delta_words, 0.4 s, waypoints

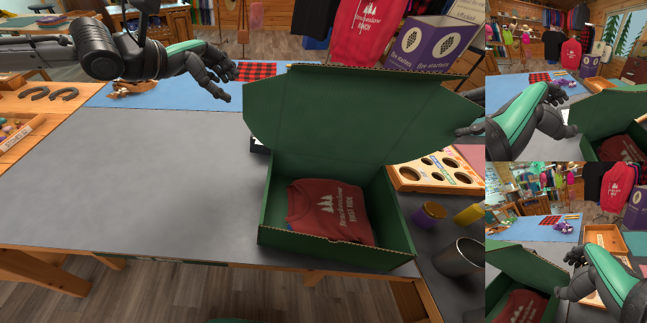R 430 250 346, -69 71 13, 17 -2 99, 56, tips 15 11 124, 21 82 126, 4 82 125, -13 83 122, -27 85 109. L -31 195 404, 73 69 4, -17 23 -96, 56, tips 14 -11 125, 21 -82 125, 4 -82 126, -12 -83 121, -28 -85 109. Base. Head 6 40. Camera 505, -1 73 68, 100 1 0

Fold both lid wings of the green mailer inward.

R right 0 open 1t500500500i500501500m500500500r500500500l500499500 L right 7 down 7 away 29 tipnear 12 tipleft 2t500500500r500499500l500500500
